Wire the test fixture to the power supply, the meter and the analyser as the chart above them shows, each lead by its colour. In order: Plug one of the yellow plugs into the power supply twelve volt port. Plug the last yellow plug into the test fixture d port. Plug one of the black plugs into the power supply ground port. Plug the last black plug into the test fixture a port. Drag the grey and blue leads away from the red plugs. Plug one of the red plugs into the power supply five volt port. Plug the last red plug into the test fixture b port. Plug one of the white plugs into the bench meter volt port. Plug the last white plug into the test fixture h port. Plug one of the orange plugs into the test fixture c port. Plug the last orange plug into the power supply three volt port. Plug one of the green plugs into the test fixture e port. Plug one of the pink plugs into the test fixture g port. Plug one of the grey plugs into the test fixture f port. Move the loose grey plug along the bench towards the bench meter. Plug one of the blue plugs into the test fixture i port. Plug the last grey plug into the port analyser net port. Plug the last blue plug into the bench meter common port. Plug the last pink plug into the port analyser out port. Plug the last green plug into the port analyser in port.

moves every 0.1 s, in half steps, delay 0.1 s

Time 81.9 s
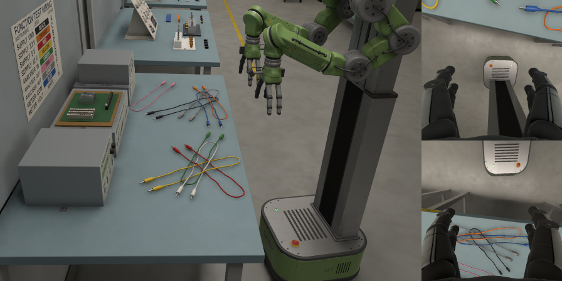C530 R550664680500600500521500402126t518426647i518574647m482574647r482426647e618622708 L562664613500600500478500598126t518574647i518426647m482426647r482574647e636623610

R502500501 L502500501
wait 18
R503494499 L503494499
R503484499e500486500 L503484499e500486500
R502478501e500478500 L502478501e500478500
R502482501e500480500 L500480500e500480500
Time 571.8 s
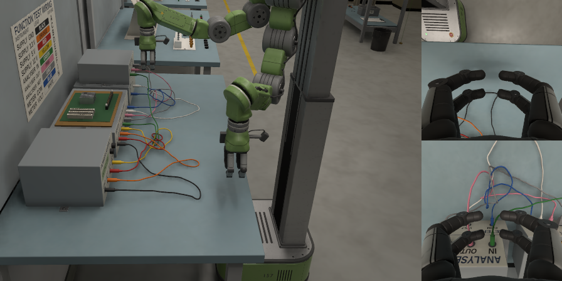C530 R448659679500600500508500400026t519479631i518521630m482521630r482479630e520619693 L527676512500600501506501400020t518518631i518482630m482481630r482518631e556636580

R624538509500502500500
R618546508i500499500
R596542506
R570532506
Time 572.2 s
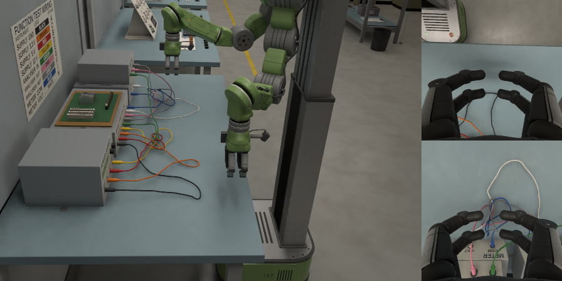C530 R471666681499600500507500400025t519480631i518520631m482520630r482480630e543627696 L527676512500600501506501400020t518518631i518482630m482481630r482518631e556635580

R539518504
R517506503
hold
hold
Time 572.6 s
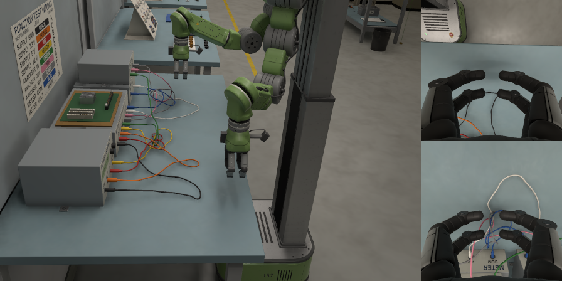C530 R476669681500600500507500400025t519480631i518520631m482520630r482480630e547629697 L527676512500600501506501400020t518518631i518482630m482481630r482518631e556635580

hold
hold
R502500504
hold
R503500502
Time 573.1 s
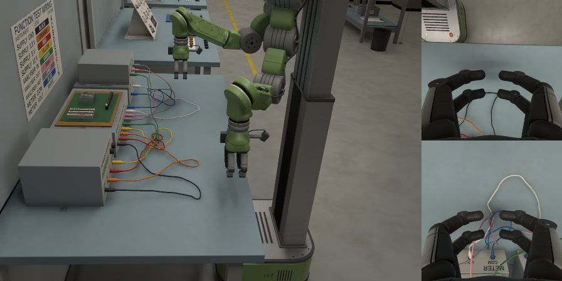C530 R476669681500600500507500400025t519480631i518520631m482520630r482480630e547629697 L527676512500600501506501400020t518518631i518482630m482481630r482518631e556636580

hold
hold
hold
hold
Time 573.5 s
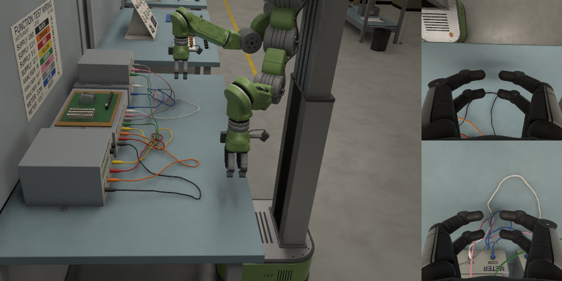C530 R476669681500600500507500400025t519480631i518520631m482520630r482480630e548629697 L527676512500600501506501400020t518518631i518482630m482481630r482518631e556636580

hold
hold
hold
hold
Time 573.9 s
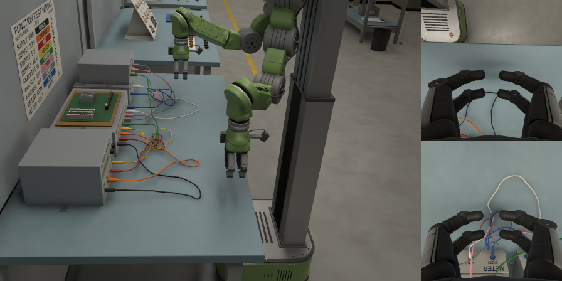C530 R476669681500600500507500400025t519480631i518520631m482520630r482480630e548629697 L527676512500600501506501400020t518518631i518482630m482481630r482518631e556636580

done
